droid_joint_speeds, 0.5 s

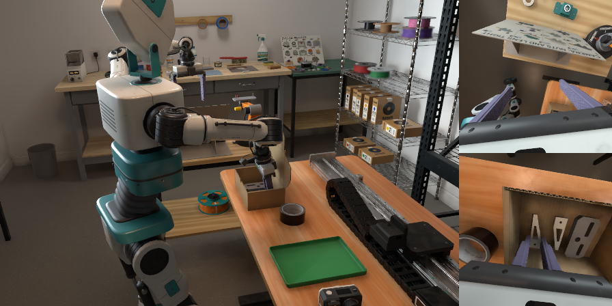R joints 80 12 -112 74 -104 63 -91, 526 -64 24, 16 -6 -98, 33 94 0, 27. L joints 137 70 -122 100 -73 100 117, 411 411 352, 0 0 -100, 100 0 0, 128. Torso joints 388. Base. Camera -335 -1211 825, 47 80 -39, 86 -52 -3

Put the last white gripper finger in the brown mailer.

[0.00, 0.00, 0.00, 0.00, 0.00, 0.00, 0.00, 0.71, 0.00, 0.00, 0.00, 0.00, 0.00, 0.00, 0.00, 0.00, 0.000, 0.000, 0.000, 0.000]
